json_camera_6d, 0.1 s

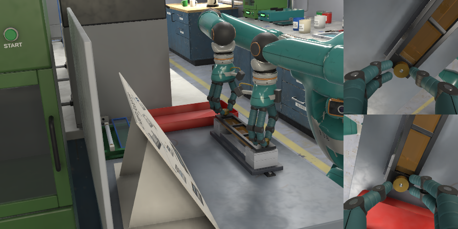R 168 -21 1356, 6 95 31, -77 24 -59, 29, tips 0 -23 146, 12 23 146, -12 22 146. L 239 60 1104, 5 95 31, 63 -27 72, 28, tips 0 23 145, 12 -22 147, -12 -22 146. Base. Camera 1334, -6 -95 -32
{"right": {"position": [0.168, -0.021, 1.356], "rotation": [0.632, 0.208, -0.747, -0.773, 0.241, -0.587], "gripper": 0.029, "thumb": [0.000, -0.023, 0.146], "index": [0.012, 0.023, 0.146], "middle": [-0.012, 0.022, 0.146]}, "left": {"position": [0.239, 0.060, 1.104], "rotation": [-0.772, -0.159, 0.616, 0.634, -0.272, 0.724], "gripper": 0.028, "thumb": [0.000, 0.023, 0.145], "index": [0.012, -0.022, 0.147], "middle": [-0.012, -0.022, 0.146]}, "base": [0.000, 0.000, 0.000]}

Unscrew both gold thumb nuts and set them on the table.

{"right": {"position": [0.169, -0.021, 1.355], "rotation": [0.185, 0.294, -0.938, -0.981, 0.116, -0.157], "gripper": 0.028, "thumb": [0.000, -0.023, 0.145], "index": [0.012, 0.022, 0.146], "middle": [-0.012, 0.022, 0.146]}, "left": {"position": [0.239, 0.060, 1.103], "rotation": [-0.351, -0.277, 0.895, 0.935, -0.158, 0.318], "gripper": 0.028, "thumb": [0.000, 0.022, 0.145], "index": [0.012, -0.022, 0.146], "middle": [-0.012, -0.022, 0.146]}, "base": [0.000, 0.000, 0.000]}
